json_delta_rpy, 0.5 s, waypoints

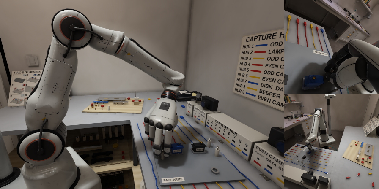R 359 -267 40, -15 -2 -99, -94 -31 15, 0, tips 20 58 175, 34 75 177, 8 81 178, -14 61 79, -31 60 72. Base. Camera -17 -500 380, 71 65 -27, 67 -74 0

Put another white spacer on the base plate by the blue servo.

{"arm": {"position": {"x": 0.5, "y": -0.5, "z": 0.5}, "grip": 0.09, "thumb": {"thumb_x": -0.1, "thumb_y": -7.3, "thumb_z": 0.0}, "index": {"index_x": 0.0, "index_y": 8.8, "index_z": 0.2}, "middle": {"middle_x": -0.7, "middle_y": 6.7, "middle_z": -0.8}, "ring": {"ring_x": 0.0, "ring_y": -1.0, "ring_z": 2.0}, "little": {"little_x": 0.0, "little_y": -1.0, "little_z": 2.0}}}
